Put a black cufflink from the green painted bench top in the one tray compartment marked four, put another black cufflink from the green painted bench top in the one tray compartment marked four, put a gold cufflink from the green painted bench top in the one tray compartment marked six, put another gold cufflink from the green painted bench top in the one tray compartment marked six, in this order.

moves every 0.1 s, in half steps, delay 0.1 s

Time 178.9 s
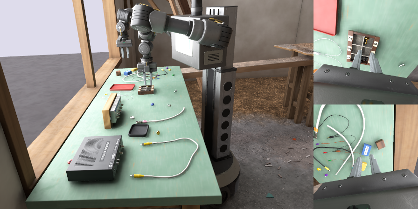C523 R441584692500600500400500500024e473506742 L484606594500600500600500498023e486509539

L511486383e537484388
L513488386e543486390
L513490386e551490393
L513492386e556492395
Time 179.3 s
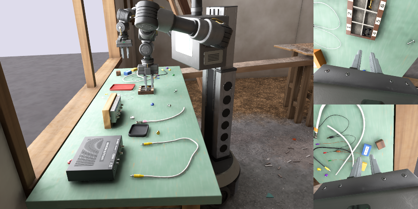C523 R441584692500600500400500500024e473506742 L487603570500600500600500498023e493505516

L513494384e564496397
L513494384e571498402
L511496383e576502406
L511496385e580504412
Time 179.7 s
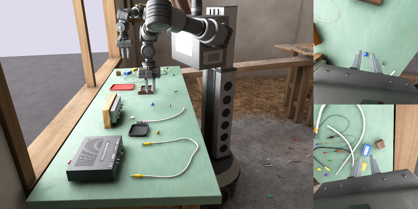C523 R441584692500600500400500500024e473506742 L489601547500600500600500498023e505504495

L513498386e584506419
L513500384e585510426
L511502383e585512434
L511502385e581512444
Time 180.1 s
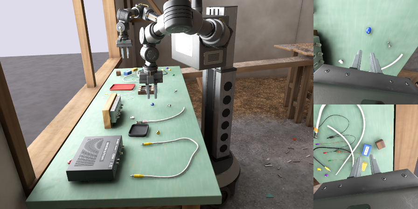C523 R441584692500600500400500500024e473506742 L491601524500600500600500498023e522506478

L513504386e578514453
L513506386
L513508386
L513508386
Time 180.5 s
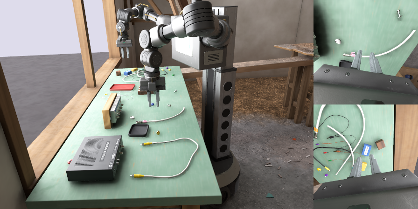C523 R441584692500600500400500500024e473506742 L494602501500600500600500498023e539509467

L511510385
L512512388e544512484
L509512401
L507508420
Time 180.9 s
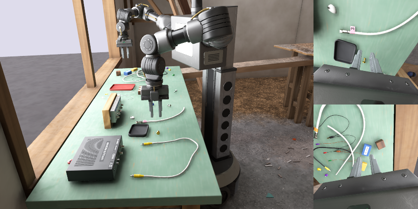C523 R441584692500600500400500500024e473506742 L496604478500600501600500498023e551513462

L505506444
L504504465
L502502484
hold
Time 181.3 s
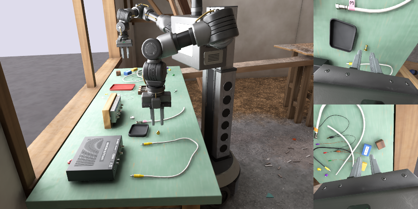C523 R441584692500600500400500500024e473506742 L497606465500600500600500498023e554514460

hold
hold
hold
L499520502
L500538500500502500500
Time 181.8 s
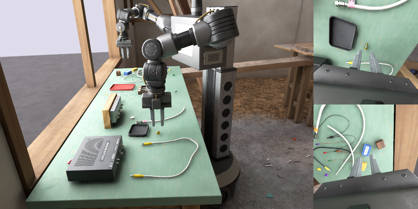C523 R441584692500600500400500500024e473506742 L497606464500600500600500498023e554514460

L500548500
L498540499
L500528500
L500514500500500500500e499518497
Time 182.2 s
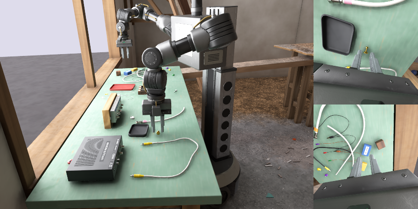C523 R441584692500600500400500500024e473506742 L497614464500600500600500497023e552518460

Le503512497
L500502500
hold
hold
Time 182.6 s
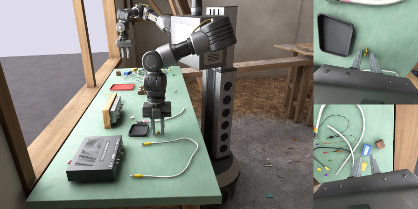C523 R441584692500600500400500500024e473506742 L497616464500600500600500497023e552521460

hold
L500500500500500500476
hold
hold
hold
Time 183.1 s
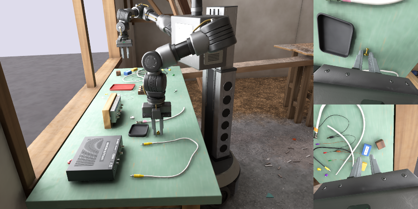C523 R441584692500600500400500500024e473506742 L497616464500600500600500497013e552521460

hold
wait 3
L501476504
L499452515
L496444547
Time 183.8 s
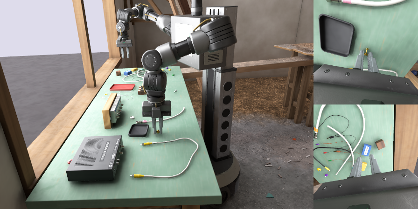C523 R441584692500600500400500500024e473506742 L497613465500600500600500497012e552520460

L494452583
L491466605
L491476611
L490482613e450476521
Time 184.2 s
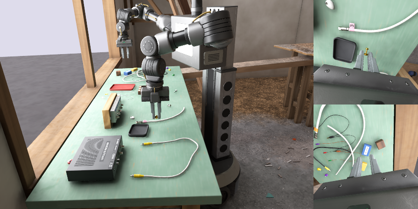C523 R441584692500600500400500500024e473506742 L496604481500600499600500497012e550515461

L491484616e442474526
L491484616e433476534
L490486617e427480540
L491488616e422480547
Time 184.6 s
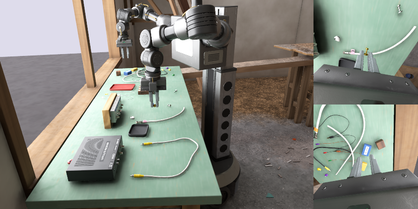C523 R441584692500600500400500500024e473506742 L494601504500600500600500497012e539511466

L491490616e420480552
L490490617e414484563
L491492616e416484570
L489494615e416488576
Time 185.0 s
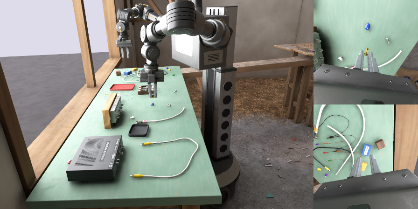C523 R441584692500600500400500500024e473506742 L492599527500600500600500497012e523507477

L489496615e420488584
L491498616e423490592
L491498616e427492597
L491500616e433496599
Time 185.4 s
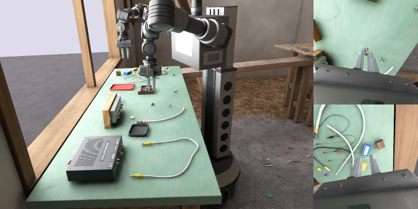C523 R441584692500600500400500500024e473506742 L490598550500600500600500497012e506504494

L491502616e439498606
L492504614502498501500
L489504615
L491506616
